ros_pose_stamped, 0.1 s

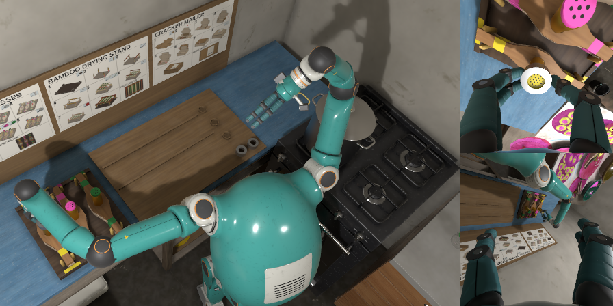R 181 36 636, 0 67 -75, -64 57 51, 126, tips 0 -75 146, 12 74 147, -12 74 147. L 284 713 142, 2 0 -100, -74 -68 -2, 39, tips 0 29 145, 12 -27 146, -12 -27 146. Base. Camera -459 524 1600, 46 -31 -83, -37 -92 13
right_pose: {position: {x: 0.1814, y: 0.0358, z: 0.6358}, orientation: {x: -0.317, y: 0.879, z: 0.335, w: 0.122}}
right_gripper: {position: 0.1261}
right_thumb: {thumb_x: 0.0000, thumb_y: -0.0749, thumb_z: 0.1456}
right_index: {index_x: 0.0115, index_y: 0.0737, index_z: 0.1467}
right_middle: {middle_x: -0.0115, middle_y: 0.0737, middle_z: 0.1467}
left_pose: {position: {x: 0.2840, y: 0.7133, z: 0.1417}, orientation: {x: -0.916, y: 0.402, z: -0.009, w: 0.007}}
left_gripper: {position: 0.0386}
left_thumb: {thumb_x: 0.0000, thumb_y: 0.0290, thumb_z: 0.1448}
left_index: {index_x: 0.0115, index_y: -0.0266, index_z: 0.1459}
left_middle: {middle_x: -0.0115, middle_y: -0.0268, middle_z: 0.1458}
base: {forward: 0.0000, left: 0.0000, turn_left: 0.000}

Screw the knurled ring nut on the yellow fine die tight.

right_pose: {position: {x: 0.1816, y: 0.0370, z: 0.6358}, orientation: {x: -0.317, y: 0.879, z: 0.335, w: 0.122}}
right_index: {index_x: 0.0115, index_y: 0.0736, index_z: 0.1468}
right_middle: {middle_x: -0.0115, middle_y: 0.0736, middle_z: 0.1468}
left_pose: {position: {x: 0.2824, y: 0.7152, z: 0.1392}, orientation: {x: -0.916, y: 0.402, z: -0.009, w: 0.006}}
left_gripper: {position: 0.0239}
left_thumb: {thumb_x: 0.0000, thumb_y: 0.0074, thumb_z: 0.1378}
left_index: {index_x: 0.0115, index_y: -0.0095, index_z: 0.1411}
left_middle: {middle_x: -0.0115, middle_y: -0.0102, middle_z: 0.1410}
